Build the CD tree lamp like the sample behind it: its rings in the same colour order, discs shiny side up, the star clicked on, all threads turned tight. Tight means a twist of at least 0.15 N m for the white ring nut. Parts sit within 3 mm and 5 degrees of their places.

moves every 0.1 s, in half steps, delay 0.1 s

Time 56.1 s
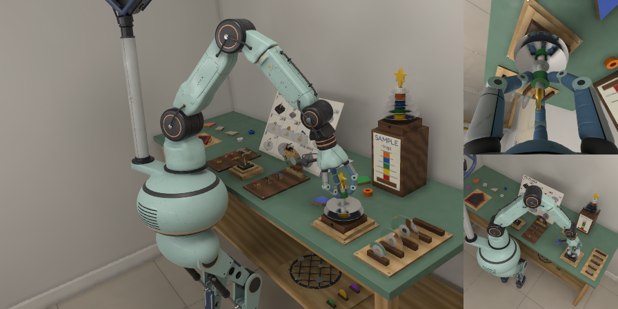C523 R561664519522596485583490554026t500478646i518510646m482510646e497542567

R498526501t500502499i498499499m502499499
Rt500499500i501501500m499501500
Rt500497500i503502500m497502500
Rt500495500i504503500m496502500
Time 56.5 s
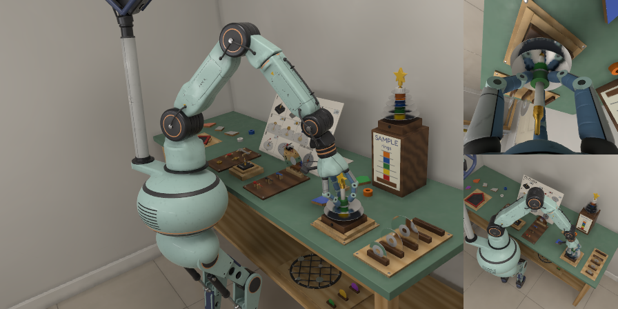C523 R561668519522596485583489554030t500476646i520511646m480511646e500545565

hold
Rt500498500m497502500
Rt500499500i502501500m498502500
hold
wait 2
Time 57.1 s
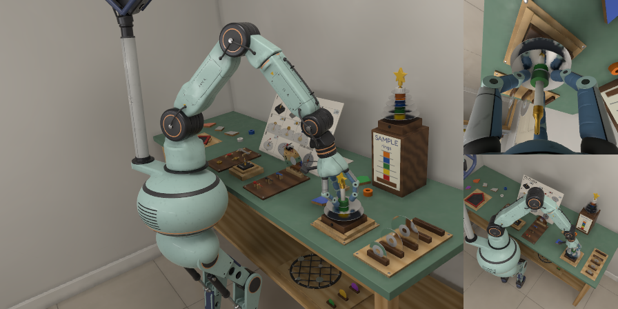C523 R561668519522596485583489554039t500472646i524514646m476514646e500545565

R500478500
R500454500
R500428500i501500500
R503412497
R519410482496500501500
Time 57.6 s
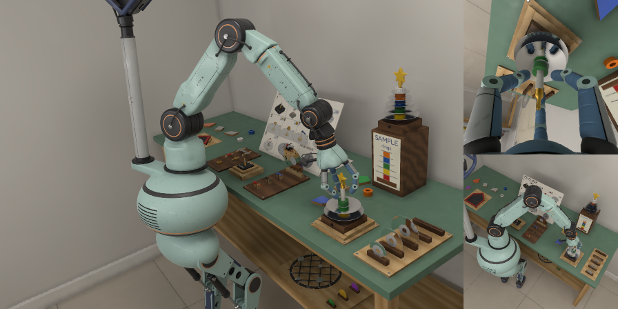C523 R561657519522596485583489554040t500472646i524514646m476514646e493539569

R536424467494502502500t500504500i497498500m503498500
R560470449490504502500
R575520434487504501500t500504500m504498500
R581550428485504499500t500503500i497498500m503498500
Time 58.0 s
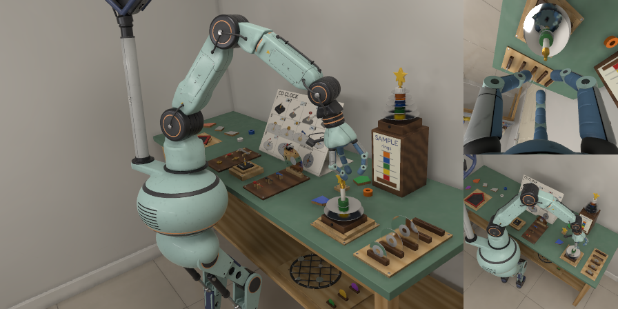C523 R570645510521596479584493554034t500475646i522513646m478512646e498544565

R580560429485504499500t500501500i499500500m501500500
R574558435485502499500t500505498i494497498m506497498
R563554446487502499500t500501500i499500500m501500500
R545548461t500505499i495497498m506497498
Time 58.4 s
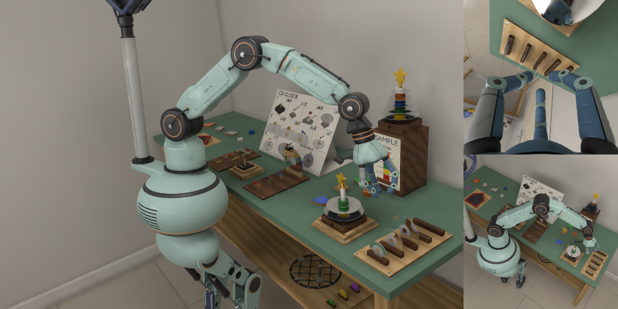C523 R587656495519593469585499552026t500479646i519511645m482510645e511562557

R525540475t500498501i502501501m498501501
R510524487497500499500t500502499i497498499m504498499
Rt500497501i502501502m497501502
Rm498501501
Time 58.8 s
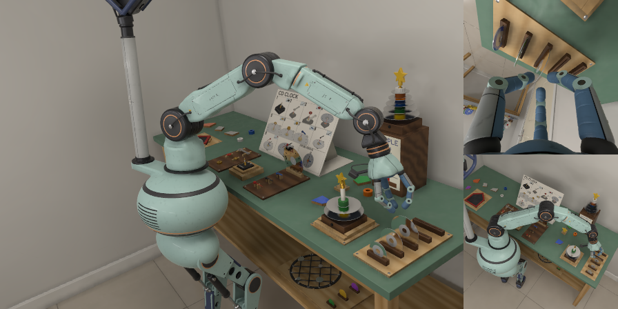C523 R592663490520592467586500551023t500480645i517510645m484510645e514569554

Rt500498501
R500504500
R504516494
R509530490499500498500
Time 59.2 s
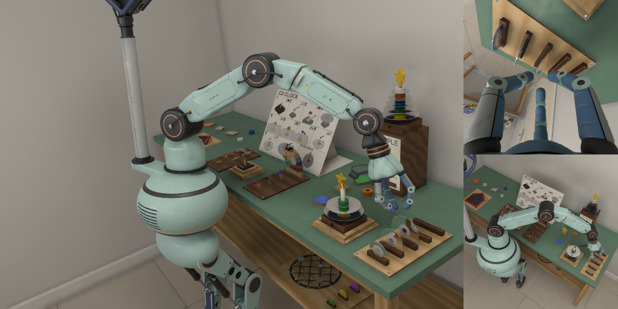C523 R592664490520592467586500551027t500478646i519511647m481511646e514569554

R508536486
R505534485
R501520491
hold
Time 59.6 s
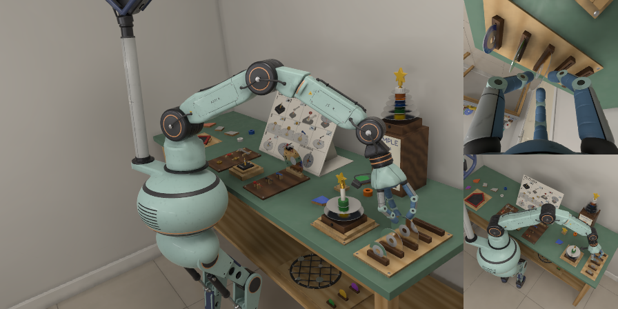C523 R593670488520592466586500551028t500478646i519511647m481511646e516574552

hold
Rt500505500i496497500m504498500
hold
Rt500505500i495497500m504498500
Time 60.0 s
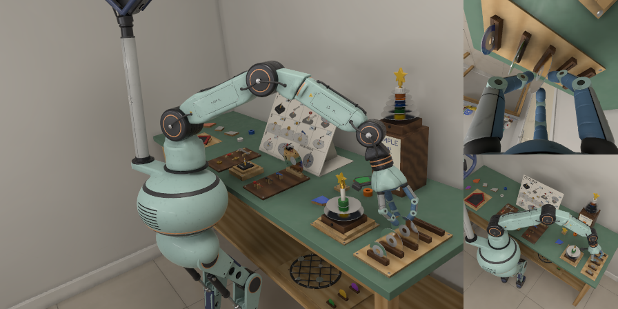C523 R593671488520592466586500551026t500479646i519511647m481511646e516575551

Rt500505500i495497500m504498500
Rt500505500i495497500m504498500
Rt500505500i495497500m504498500
Rt500505500i495497500m504497500
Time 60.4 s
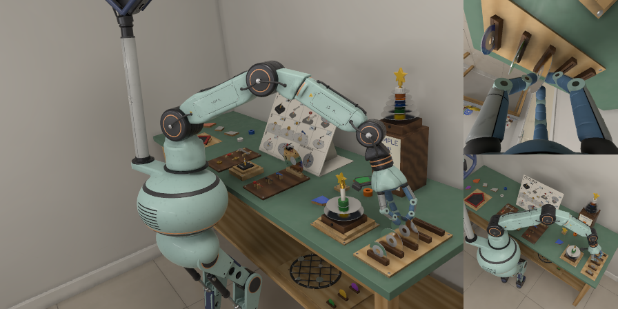C523 R593671487521592466586500551012t500487646i512507647m487508647e516575551

Rt500505500i495497500m504497500
Rt500505500i495497499m504497500
Rt500499500i499499499m505497500
Rt500499500m505497500
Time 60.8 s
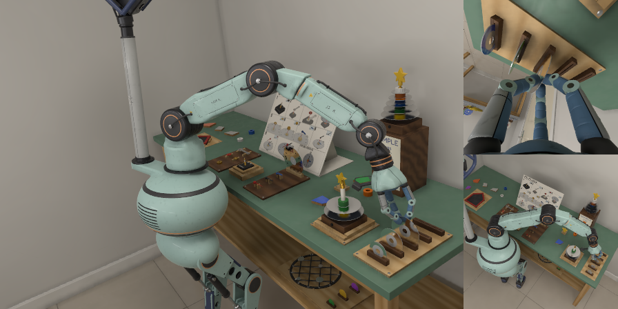C523 R593671488521592466586500551004t500490647i508505648m490505647e516575552

Rt500502499i498499499m504498499
Rt500508497i492495496m506496496
Rt500513494i486492492m511493491
Rt500515492i483489488m516490488
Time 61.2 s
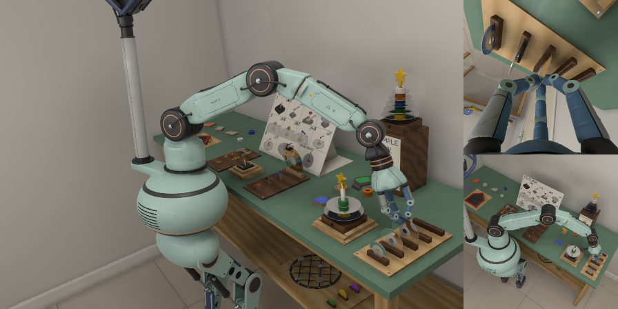C523 R593671488520592466586500551001t500491647i507504647m494504647e516575552

Ri484490489
Rm515491489
hold
hold
R500478500
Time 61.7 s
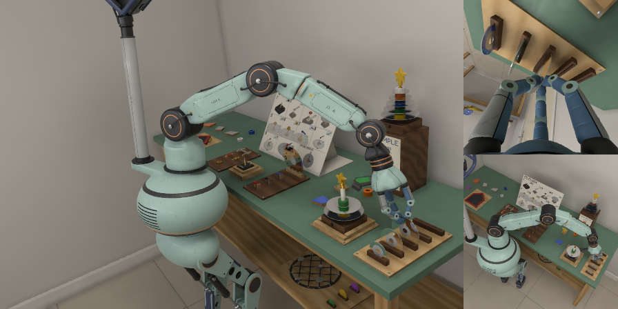C523 R593671487520592466586500551000t500492646i506504646m494504646e516575551

R499456503499500503500
R491452514491496510500
R486456529481490518500
R479462540471484526500
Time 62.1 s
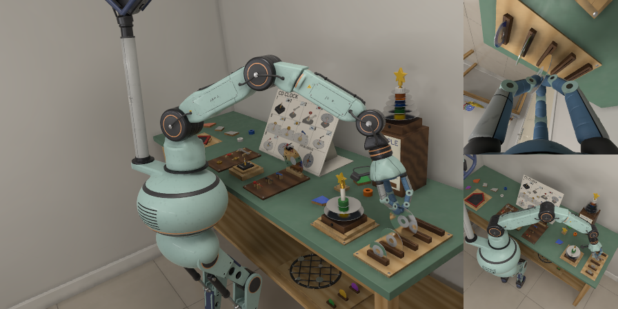C523 R592663489517591463584506553000t500492646i506504646m494504646e515570554

R475466546467480530500
R472468549465480533500
R470468550464482535500
R471468548464482533500
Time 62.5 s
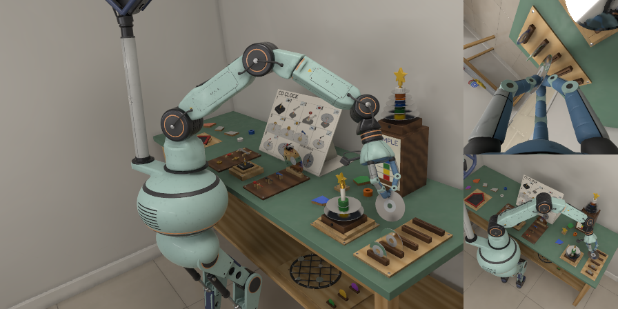C523 R585654500503580440569542559000t500492646i506504646m494504646e515561569

R472468549464480533500
R472470549465480533500
R470470550466482534500
R470472550465482533500
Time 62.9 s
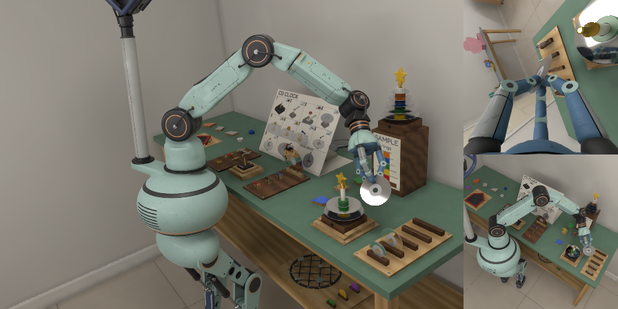C523 R578647510496562421546571553000t500492646i506504646m494504646e514557580

R470476550464480533500
R470484550464480533500
R471492548465482533500
R472502545468484529500
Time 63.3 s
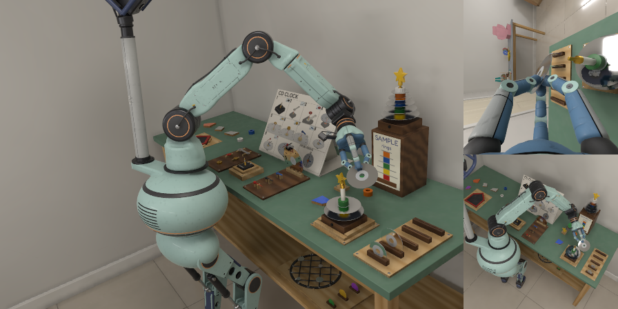C523 R571642520497538407519591536000t500492646i506504646m494504646e514556590

R473510541473486525500
R480512531480488521500
R485510521484492515500
R493506509
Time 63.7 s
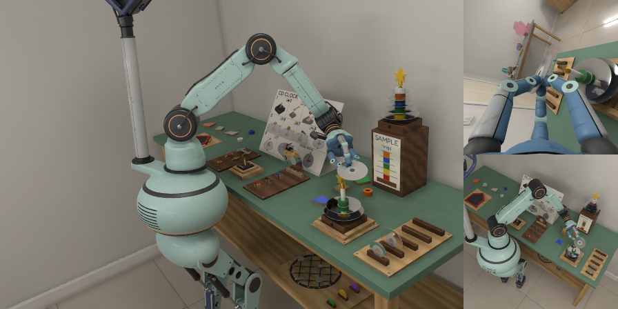C523 R567644527501523403502597523000t500492646i506504646m494504646e516559595

R499502503
hold
hold
R483510500
R468520500499500503500
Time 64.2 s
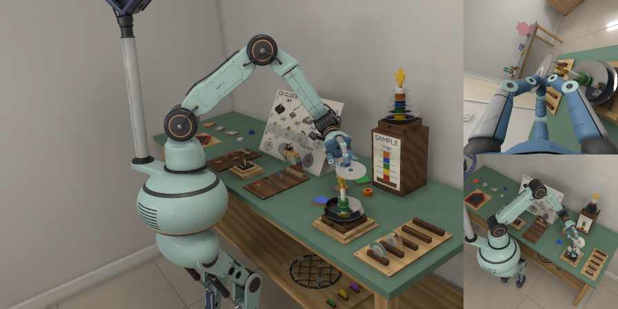C523 R567644528501521402500598521000t500492646i506504646m494504646e517560596

R468530500
R474538499
R485544499
R496548500
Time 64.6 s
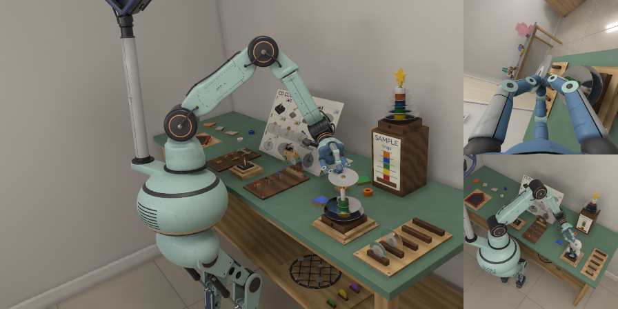C523 R560651528501520402499598520000t500492646i506504646m494504646e519563596

R500556500
R500560500
R498554501
R501540502t500510495i488492493m511493493
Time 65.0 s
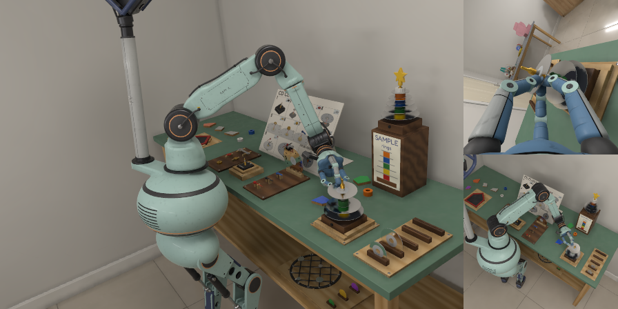C523 R559662527501520402499598520000t500492646i505504646m494504646e523571596

R500522500t500503499i496497498m504498498
Rt500499500i501501500m499501500
Rt500497500i503502500m497501500
Rt500495499i504502499m496502499
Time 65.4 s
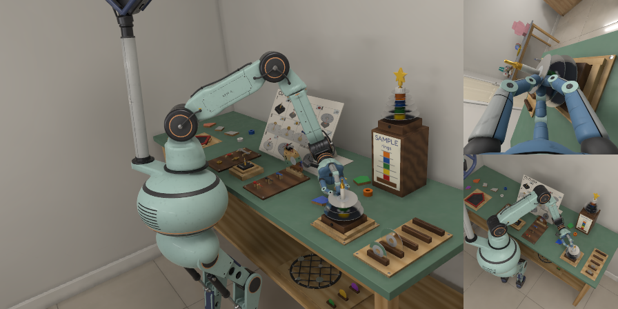C523 R559667527501520402499598520001t500491647i506505647m493505647e525575596

Rt500495500i505502500m496502500
Rt500497500m496502500
hold
Ri502500500
